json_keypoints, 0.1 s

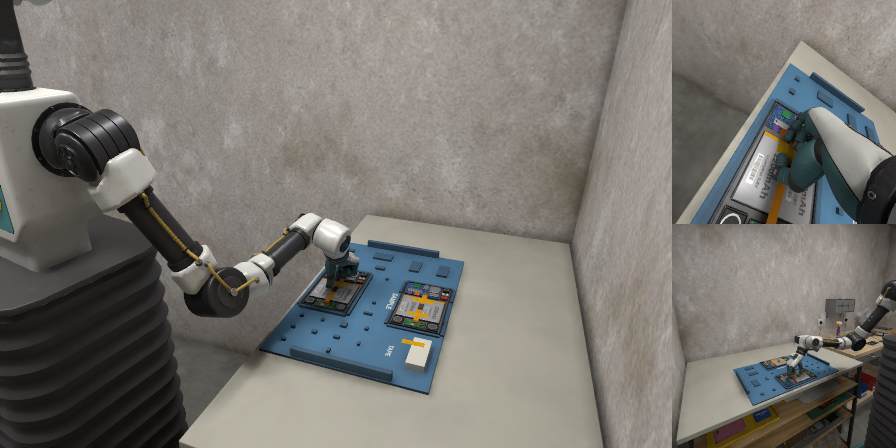R 511 -331 16, -2 12 -99, 99 17 0, 10, tips 17 30 106, 17 66 108, 6 44 75, -10 41 66, -21 39 59. Base. Camera -434 -900 682, 79 47 -40, 51 -86 0
{"arm": {"points": [514.1, -345.2, 135.2, 496.5, -333.3, 16.1, 526.4, -328.3, 16.0], "thumb": [17.5, 29.7, 106.2], "index": [17.2, 66.3, 108.5], "middle": [6.1, 43.8, 74.5], "ring": [-9.6, 40.6, 65.9], "little": [-21.0, 39.0, 59.4]}, "base": [0.0, 0.0, 0.000]}

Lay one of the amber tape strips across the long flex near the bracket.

{"arm": {"points": [513.9, -344.6, 136.9, 496.8, -332.8, 17.8, 525.9, -327.9, 17.7], "thumb": [17.5, 29.8, 106.2], "index": [17.2, 64.3, 107.5], "middle": [6.0, 43.9, 74.5], "ring": [-9.6, 40.7, 65.9], "little": [-20.8, 38.9, 59.4]}, "base": [0.0, 0.1, 0.000]}
